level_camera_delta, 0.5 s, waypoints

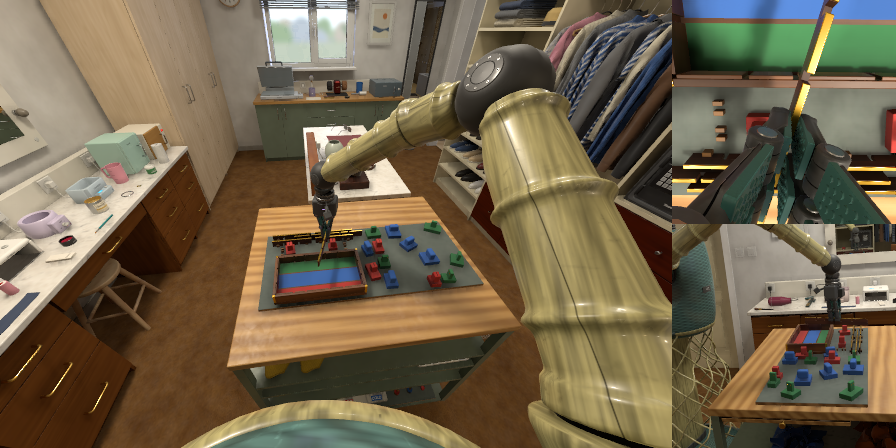R -36 578 666, 0 100 2, -99 0 15, 4. Base. Camera 719, 0 63 77, 100 0 0

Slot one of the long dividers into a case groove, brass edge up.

R489506461501576500496 B500500500
